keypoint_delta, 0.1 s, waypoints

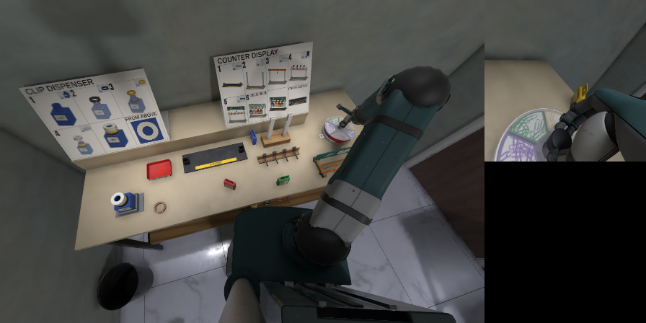R 503 725 601, -14 98 16, 75 0 66, 24, tips 14 27 124, 24 65 125, 7 66 124. Base. Head 2 62. Camera 804, 0 88 47, 100 0 0

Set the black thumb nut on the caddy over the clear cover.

R499501503513500506491500488t500502500i499499500m500499500 B500500501 E500496
